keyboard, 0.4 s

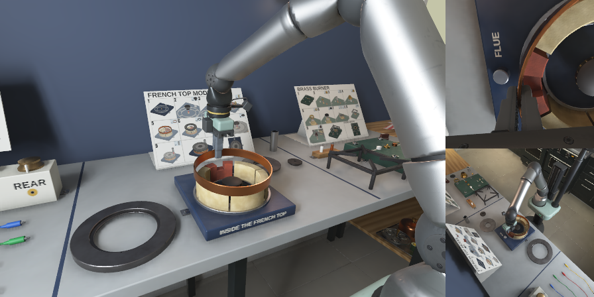R -14 264 681, -3 100 9, 42 9 -90, 4. Base. Camera 1236, 0 34 94, 100 -1 0

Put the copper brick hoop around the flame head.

> f10 w1 x4
